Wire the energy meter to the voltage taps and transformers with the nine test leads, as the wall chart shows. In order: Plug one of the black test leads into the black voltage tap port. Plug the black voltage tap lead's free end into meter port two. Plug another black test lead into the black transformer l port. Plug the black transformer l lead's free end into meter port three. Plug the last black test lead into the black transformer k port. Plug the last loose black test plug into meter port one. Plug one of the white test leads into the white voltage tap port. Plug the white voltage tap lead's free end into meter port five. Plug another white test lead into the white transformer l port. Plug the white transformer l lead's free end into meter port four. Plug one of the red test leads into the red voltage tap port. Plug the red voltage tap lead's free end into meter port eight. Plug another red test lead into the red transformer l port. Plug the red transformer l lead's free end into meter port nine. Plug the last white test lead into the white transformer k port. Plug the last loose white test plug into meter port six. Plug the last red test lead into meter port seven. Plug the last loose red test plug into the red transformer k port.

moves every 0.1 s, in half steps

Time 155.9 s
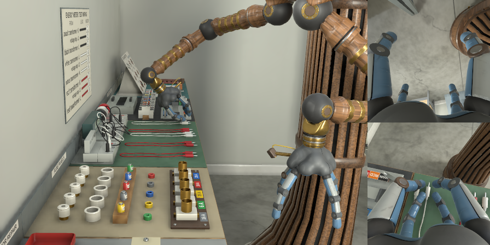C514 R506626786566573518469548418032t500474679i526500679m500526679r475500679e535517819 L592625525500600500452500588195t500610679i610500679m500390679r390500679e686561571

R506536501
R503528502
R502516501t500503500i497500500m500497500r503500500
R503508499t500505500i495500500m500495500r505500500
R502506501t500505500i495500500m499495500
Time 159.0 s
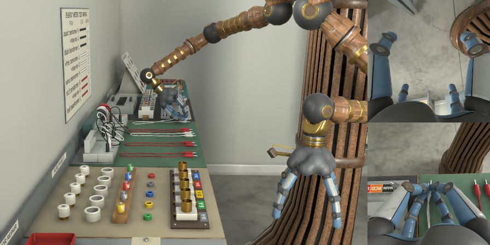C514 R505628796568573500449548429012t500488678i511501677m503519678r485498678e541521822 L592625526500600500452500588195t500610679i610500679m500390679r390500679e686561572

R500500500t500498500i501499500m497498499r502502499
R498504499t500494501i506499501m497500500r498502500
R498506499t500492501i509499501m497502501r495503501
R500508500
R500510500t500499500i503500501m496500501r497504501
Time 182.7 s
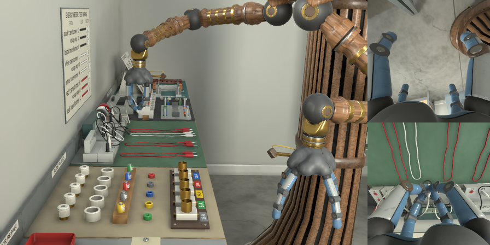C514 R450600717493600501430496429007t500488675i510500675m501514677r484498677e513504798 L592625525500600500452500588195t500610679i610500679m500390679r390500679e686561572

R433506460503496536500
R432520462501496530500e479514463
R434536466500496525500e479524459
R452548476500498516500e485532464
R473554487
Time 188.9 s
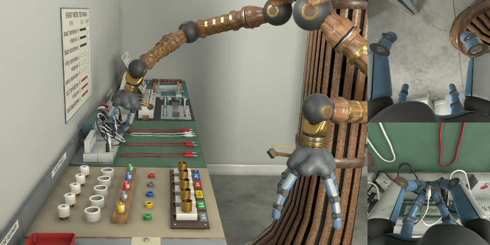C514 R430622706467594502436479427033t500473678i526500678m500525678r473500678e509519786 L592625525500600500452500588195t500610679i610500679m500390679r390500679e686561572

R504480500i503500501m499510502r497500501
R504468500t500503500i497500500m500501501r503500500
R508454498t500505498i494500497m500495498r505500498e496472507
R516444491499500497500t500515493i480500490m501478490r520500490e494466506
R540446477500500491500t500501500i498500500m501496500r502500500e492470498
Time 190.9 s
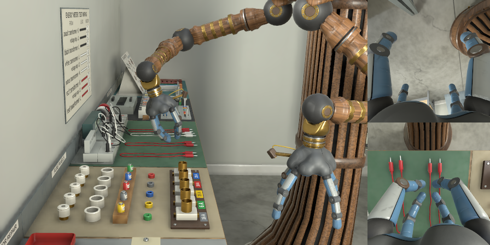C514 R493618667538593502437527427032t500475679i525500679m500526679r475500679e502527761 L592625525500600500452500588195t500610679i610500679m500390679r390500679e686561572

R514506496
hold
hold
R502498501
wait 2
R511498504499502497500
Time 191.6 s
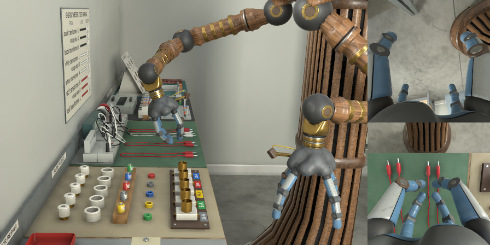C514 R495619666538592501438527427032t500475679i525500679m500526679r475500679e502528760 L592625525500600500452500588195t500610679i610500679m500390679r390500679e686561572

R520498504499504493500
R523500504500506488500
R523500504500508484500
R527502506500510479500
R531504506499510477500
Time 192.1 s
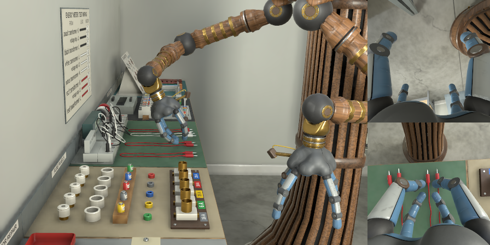C514 R501619667550587498437535431032t500475679i525500679m500526679r475500679e504533762 L592625525500600500452500588195t500610679i610500679m500390679r390500679e686561572

R532508504498512474500e512528500
R532514504498512471500
R527526506499510477500
R520536504500508484500
R511538504
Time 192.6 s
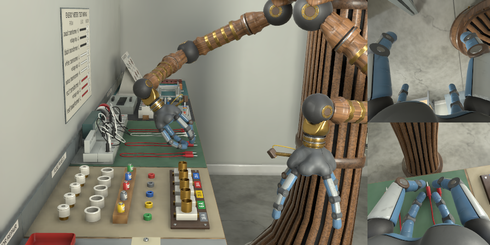C514 R509625667567574492439548437032t500475679i525500679m500526679r475500679e509542761 L592625525500600500452500588195t500610679i610500679m500390679r390500679e686561572

R507538504
R503528502
R503518502500500500500t500504500i498500500m500497500r503500500
R502508501t500506500i495500500m500495500r505500500
R503506499t500506499m499496500
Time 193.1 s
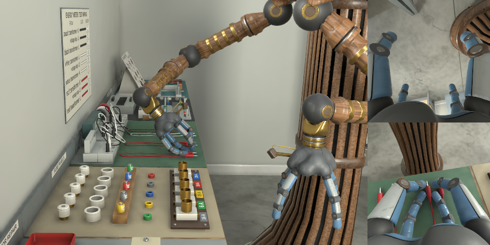C514 R509631667568573491440549437025t500478679i524500679m501523678r478499679e510546760 L592625525500600500452500588195t500610679i610500679m500390679r390500679e686561572

Rt500506499i495500500m499496500r504501500
R504504500t500505500i495500500m499496501r499501500
R505504498t500504500i495500500e497496496
R505506498t500505500i495500500m498496500
Ri495500500m498495500
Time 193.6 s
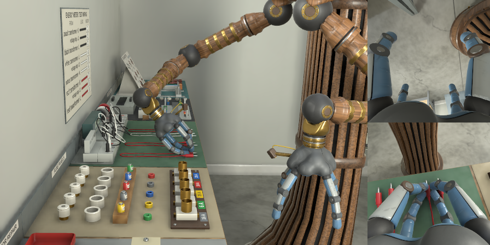C514 R509632667567573492439548437011t500486679i516500679m502517679r480496678e510546759 L592625525500600500452500588195t500610679i610500679m500390679r390500679e686561572

Rt500501499i498500499m498498499r500504500
Rt500502497i495500496m498494496r505504498
R506502501t500502498i495500496m498494496
R504494500t500503499i495500497m498493497r505504498
R503484499t500500501i499500500m497497499r502504500
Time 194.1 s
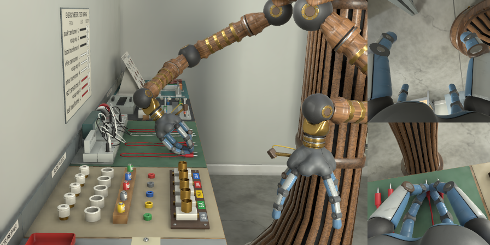C514 R510632667568573492440549437006t500489677i513500677m503515678r481496677e510546759 L592625525500600500452500588195t500610679i610500679m500390679r390500679e686561572

R502476497500496500500
R503470490500488500500t500502499i495500498m497493497r506503498
R505472478498482499500m498493496
R506478469500480500500r507503497
R504492468500484500500t500502499
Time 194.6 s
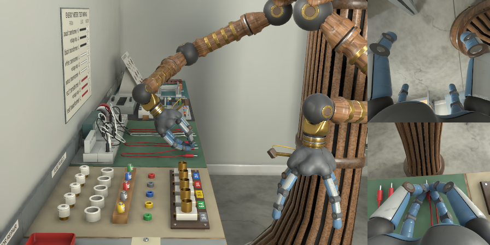C514 R510626662568573500447549430005t500490677i512501677m503514678r481496678e507542751 L592625525500600500452500588195t500610679i610500679m500390679r390500679e686561572

R504506472500488500500e492494452
R505512487e496498470
R502512497
R502508501
hold
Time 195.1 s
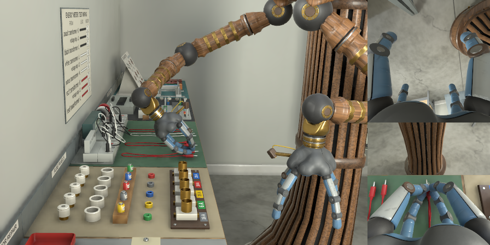C514 R511628658568573503451549428005t500490677i512501677m503515678r481496678e506542744 L592625525500600500452500588195t500610679i610500679m500390679r390500679e686561572

R502498501499500502500
hold
hold
R501500503t500499500i499499499m497496498r504504498
R501502503t500493501i504499500m497502500r500504500
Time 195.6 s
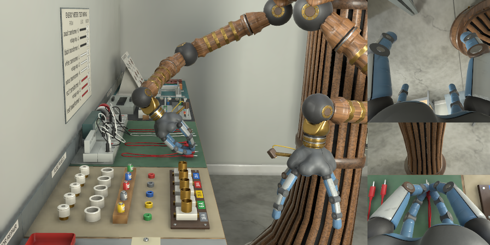C514 R510628658568573503451548427007t500489677i513500677m503515678r481497678e506542745 L592625525500600500452500588195t500610679i610500679m500390679r390500679e686561572

R499504502t500490502i508499502m497506501r498503501
R499506502
R499508502i505500501m497505501r498503501
R500510500t500501500i500501500m497501500r501504500
R502508501i499500500r502503500
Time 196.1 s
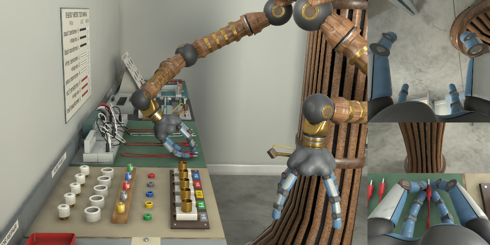C514 R510631658568573503451548427021t500481679i520500679m500521679r480500679e506543743 L592625525500600500452500588195t500610679i610500679m500390679r390500679e686561572

Rt500501500i499500500m498499500
Rm499498500r502502500
R501498503
R501494503m499498499
R502488501t500502500i498500500r501501500
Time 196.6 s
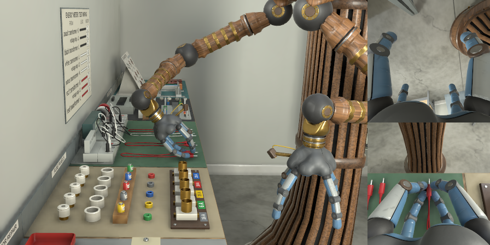C514 R510630658568573503451548427020t500481679i519500679m500520679r480501680e506543744 L592625525500600500452500588195t500610679i610500679m500390679r390500679e686561572

R503482504t500505498i493500497m500491496r508500496
R501478510t500511494i484500491m500483491r517499490
R496474516t500510494i484500491m500482491r518500490
R489472519i489500493m498487492r514501492
R480470523t500509495i488500493m498486492r517502491e491478511
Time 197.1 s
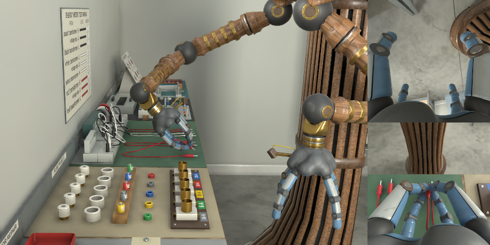C514 R508624661568574503451548427009t500487677i512499676m501515677r484499677e505541747 L592625525500600500452500588195t500610679i610500679m500390679r390500679e686561572

R478472524i487501493m498485491r518502490
R484484516i488502493m498484490
Rt500508495r518502489
hold
R503498502m497484490
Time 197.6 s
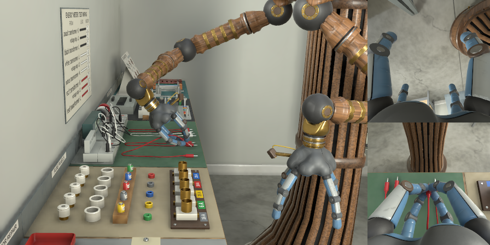C514 R505621664568573503451548427008t500487676i512499676m501515677r484499678e504538749 L592625525500600500452500588195t500610679i610500679m500390679r390500679e686561572

hold
hold
hold
hold
R497486501i489502493m497483489
R490470497
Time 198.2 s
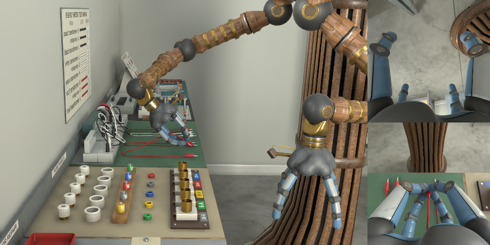C514 R505620664568573503451548427008t500488676i512499675m501515677r484499678e504538749 L592625525500600500452500588195t500610679i610500679m500390679r390500679e686561572

R474460493500500504500
R459458487499500511500
R442458481498500520500e479452484
R431458480500500530500i490503494m497483489r519503488e476442485
R425460483499500534500e482446492
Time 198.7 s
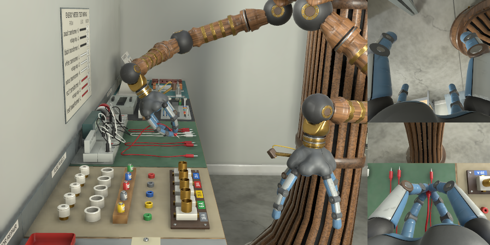C514 R493610660559580503446542427008t500488676i512499675m500515677r484499678e500527747 L592625525500600500452500588195t500610679i610500679m500390679r390500679e686561572

R423466487498500536500t500509494i487503492m496480487r522503486e486450497
R422470493498500537500t500508495i488502493m496481488r520503487e487452499
R420472497498500537500t500509494i485502491m497478486r523503485e488456500
R419476501498500537500t500511493i483502489m497475484r525503483e491460504
R419480506498500536500t500512493i482502489m497474483r527503482e493462508
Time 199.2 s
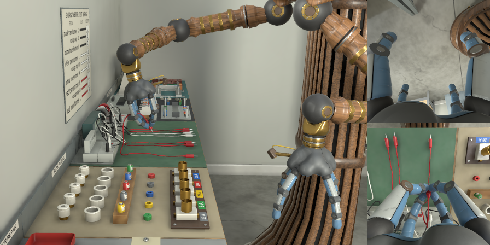C514 R467602657526597502435519427008t500488676i512500675m500515677r485499677e496514747 L592625525500600500452500588195t500610679i610500679m500390679r390500679e686561572

R420484513498500536500e494466510
R420488517498500537500
R420496524498500537500m496474482
R423504528498500536500
R424520529498500533500e501498514
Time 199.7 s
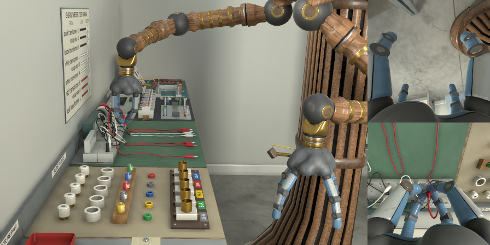C514 R443600662493600501433496426008t500488676i512500675m500515677r485499677e496508752 L592625525500600500452500588195t500610679i610500679m500390679r390500679e686561572

R432536528499500527500
R452548524500500516500
R473552515t500514491i479500486m500475484r526501483
R489544508
R500530504499500502500
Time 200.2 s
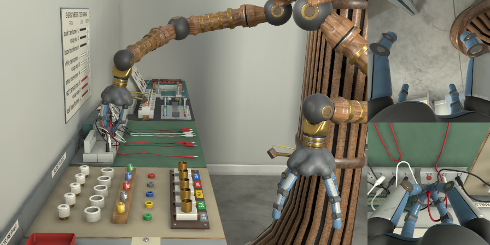C514 R431612666481598501434488426007t500488676i512499675m501515677r485499677e497514751 L592625525500600500452500588195t500610679i610500679m500390679r390500679e686561572

R503514504t500511493i482501488m499478486r523501485
Rt500508495i486501492m499483490r518501489
hold
hold
R503506502e498500492
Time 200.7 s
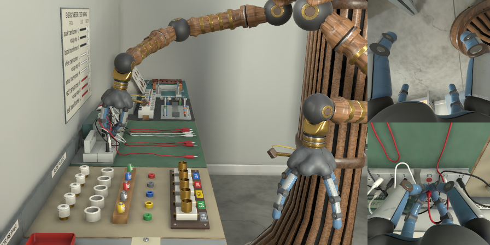C514 R431614666480598500434487426008t500488676i512499676m501515677r485499677e497515751 L592625525500600500452500588195t500610679i610500679m500390679r390500679e686561572

R504514500500502500500e498502487
R504514500
R503512502
R503510504
R502508501
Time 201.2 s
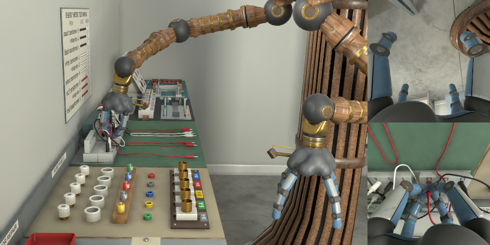C514 R431618666480598501433487427008t500488676i512499676m501515677r485499677e497516750 L592625525500600500452500588195t500610679i610500679m500390679r390500679e686561572

R502504501
hold
Rt500510494i483501489m499480488r521501487
R501500503t500512492i481501487m499477485r524501485
Rt500514491i478501485m499475483r526501483
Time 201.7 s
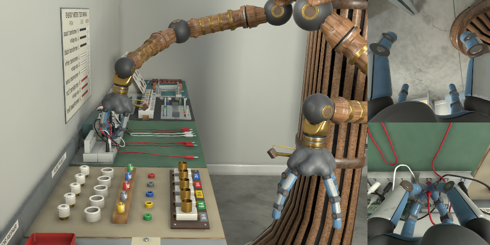C514 R431619666480598501433487427008t500488676i512499675m501515677r485499677e497517750 L592625525500600500452500588195t500610679i610500679m500390679r390500679e686561572

hold
R501506503
R501510503
R503512502
R502512501
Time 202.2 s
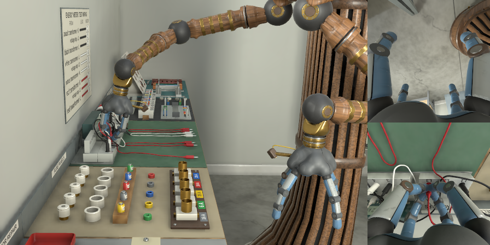C514 R431620666480598500433487427007t500488676i511499675m501515677r485499677e497518750 L592625525500600500452500588195t500610679i610500679m500390679r390500679e686561572

R502512501
R503516502501500498500
R503518504
R503520504
R503514504
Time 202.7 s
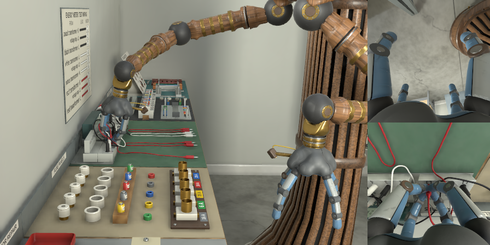C514 R431622666480598501433487427007t500488675i511499675m501515677r485499677e497519749 L592625525500600500452500588195t500610679i610500679m500390679r390500679e686561572

R503514504
hold
hold
R503510504t500511493i482501488m499478486r523501485
R503508504t500500498i496501496m499492494r509501493
R503506504t500487502i512501502m499508500r492501500
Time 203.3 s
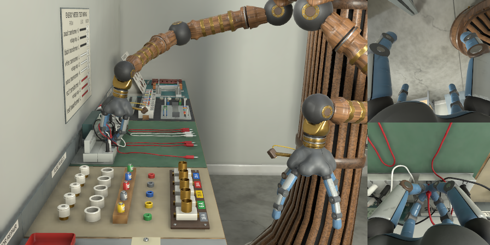C514 R431622666481598501433487427009t500487675i512499675m501516676r484499677e497519749 L592625525500600500452500588195t500610679i610500679m500390679r390500679e686561571

R503504502t500483504i518501504m499514502r486501502
R505498503t500484504i519501505m499515503r485501503
R505486503t500493502i510500503m500513503r491500502
R505476503i503500501m500509502r497500501
R506468501t500504500i497500500m500501501r503500500
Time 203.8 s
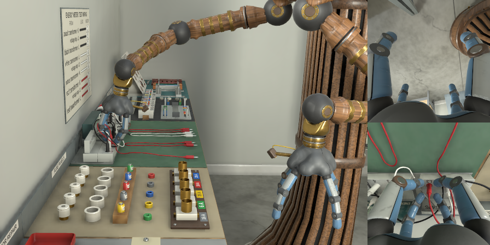C514 R431620666481598501433488427042t500470679i530500679m500531679r470500679e497518750 L592625525500600500452500588195t500610679i610500679m500390679r390500679e686561572

R512454500t500505498i494500498m500494498r506500498e494474506
R522442498499500497500t500515492i479500489m500478489r521500489e492466507
R548442492500500488500t500501500i498500500m500496500r502500500e495470509
R573456488500500479500t500505498i492500497m500493497r508500497e499486506
R590478486500500475500t500494504i509500505m500509505r491500505e500500500
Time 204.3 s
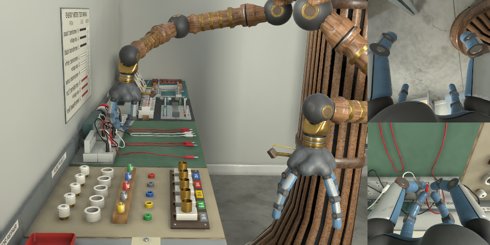C514 R444607664490600501432494427021t500480676i518500675m500520675r482500675e496511754 L592625525500600500452500588195t500610679i610500679m500390679r390500679e686561572

R599498482502500471500m500505503e503514495
R602508481501500469500t500495503e502520488
R602514481501500469500t500498501e503526486
R601520483500500470500e505532487
R601524483500500468500e506536485
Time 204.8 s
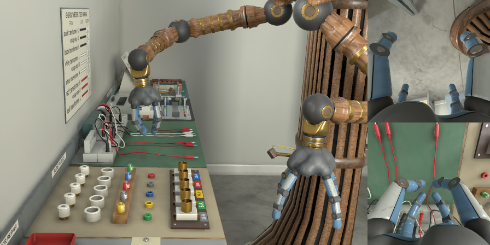C514 R472610658517598501433513427031t500474679i525500678m500525679r475500678e497517752 L592625525500600500452500588195t500610679i610500679m500390679r390500679e686561572

R597526485500500468500
R593530485500500470500
R580530487501500478500
R565528490502500485500e509528489
R548522492499500493500e505518491
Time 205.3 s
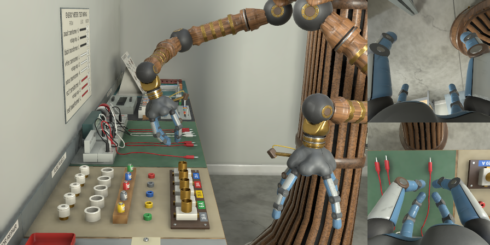C514 R494618654537593502437526427032t500474679i525500678m500525679r475500678e500527749 L592625525500600500452500588195t500610679i610500679m500390679r390500679e686561572

R532514495e503512495
R516506500499500497500
hold
hold
hold
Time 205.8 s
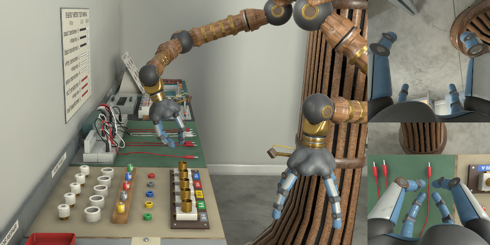C514 R497619654538592502437527427032t500474679i525500678m500525679r475500678e500529749 L592625525500600500452500588195t500610679i610500679m500390679r390500679e686561572

R512498502500500496500
R524498502500500491500
R529500502500500484500
R529500502500500479500
R533504502501498473500
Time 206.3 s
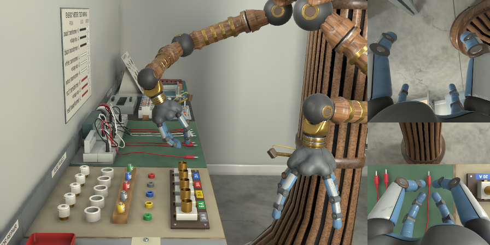C514 R503619654550586502442536427032t500474679i525500678m500525679r475500678e502532748 L592625525500600500452500588195t500610679i610500679m500390679r390500679e686561572

R535512503501500469500
R530522503501500469500e513534473
R526532503500500475500e511532467
R518540501500500484500
R510544503500500496500
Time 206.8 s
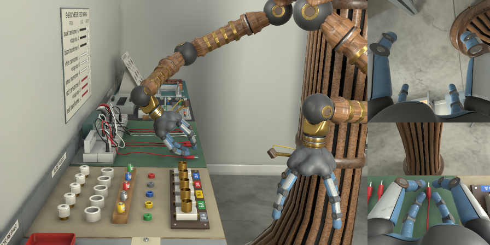C514 R510627654569573502451548427032t500474679i525500678m500525679r475500678e505541742 L592625525500600500452500588195t500610679i610500679m500390679r390500679e686561572

R505534503
R502520501t500503500i498500500m500498500r502500500
R502510501t500505500i496500500m500496500r504500500
R501506503t500505500
Rt500505500i496500501m499496501r504501501
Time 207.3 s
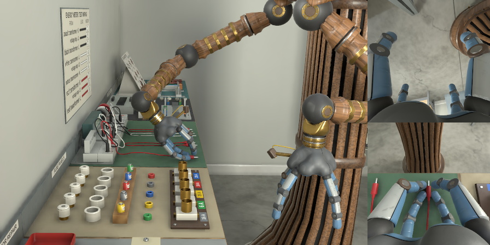C514 R510632654568573503451548427022t500479679i522500679m501521678r479499678e506544740 L592625525500600500452500588195t500610679i610500679m500390679r390500679e686561572

R503504502t500505500i496500501m499496501r503501501
R503506502t500505500i495500500m499496501r504501501
Rt500505500i494500499m498501500r498502500
R505506503t500505500i494500499
Ri495500500r497503500
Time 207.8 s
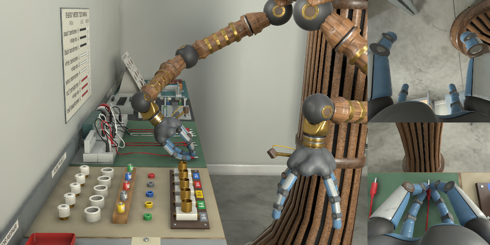C514 R510632654568573502451548427011t500487679i515500679m503518678r481497677e507544740 L592625525500600500452500588195t500610679i610500679m500390679r390500679e686561572

Rt500502498i497500498m497496499r503503499
R504502505t500503497i495500496m497493497r507503498
R505494507m497492497
R505486512
R503478524t500499500i500499500m497497499r503503499
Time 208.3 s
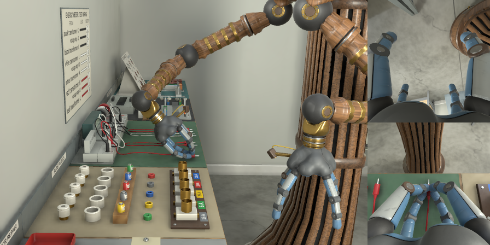C514 R511631655568574503451548427008t500489677i512501677m503516678r483497678e506544741 L592625525500600500452500588195t500610679i610500679m500390679r390500679e686561572

R504474539500498500500e494484536
R504474559500494500500e495482545
R502478574500490500500t500502499i498500498m497495497r505503497e499484552
R502484588499486497500t500503499i496500498m497493497r507503497e503486557
R504490596501482498500e505486557
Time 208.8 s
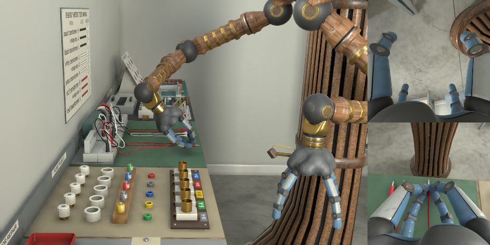C514 R511625675567573508457547423008t500489677i512501676m503516678r483497678e506540756 L592625525500600500452500588195t500610679i610500679m500390679r390500679e686561572

R503496589500484500500t500500501i500499500m497497498r503503498e507488554
R504502580501488498500t500499500m497497498r503503498e509492546
R503506565e509496537
R504508550t500501499i497499499m497495498r505503498
R502510533t500503499i496500498m497493497r506503497
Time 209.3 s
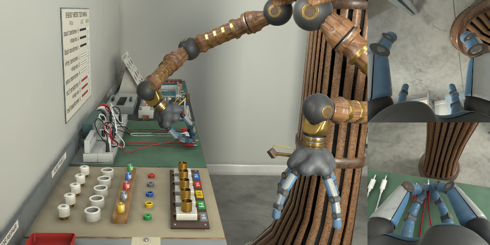C514 R512627693567573513463548420009t500489677i513500677m503517678r483497678e509538770 L592625525500600500452500588195t500610679i610500679m500390679r390500679e686561572

R503512520
Rt500500501i500499500m497497499r503503499
Rt500499500i500499500
Rm497497498
Rt500501499i497499499m497495497r505503497
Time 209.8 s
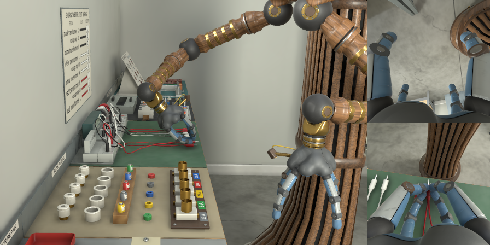C514 R512628694567573513463548420009t500488677i513501677m503517679r482497679e510539771 L592625525500600500452500588195t500610679i610500679m500390679r390500679e686561572

Rt500503499i496499498m497493497r507503497
Rr507503497
R501500503t500500499i499500499m497496498r504503498
R499502502t500494501i504499501m497501499r500503499
R500504500t500491501i508499502m497504500r497503500
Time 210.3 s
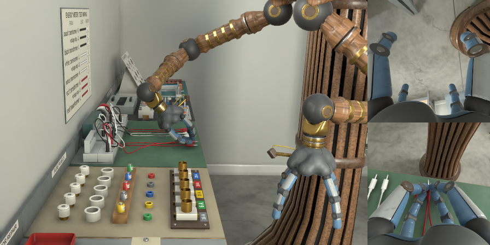C514 R511628694567573513463548421013t500486678i514500677m502518678r482498678e510539771 L592625525500600500452500588195t500610679i610500679m500390679r390500679e686561572

R500506500t500492502m497504501r497503501
R499510502i505500501m497503501
R499512502t500500501i500501500m497501500r499502500
R501508503t500504498i494500497m498494497r505501497
Rt500509495i488500494m500488494r512501494
